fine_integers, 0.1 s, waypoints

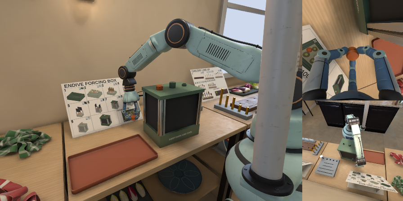R 522 230 78, -21 -1 -98, -64 76 13, 26, tips 0 -20 145, 17 10 145, -19 11 145. Base. Camera -175 555 449, 80 -50 -34, -54 -84 0
52202,22969,7764,10177,-27565,-891,2553,0,-2036,14463,1742,984,14512,-1914,1072,14504,0,0,0

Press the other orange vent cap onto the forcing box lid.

54108,17653,17675,10040,-27608,-918,1152,0,-103,13453,-879,-512,12798,798,-435,12793,7,-25,0
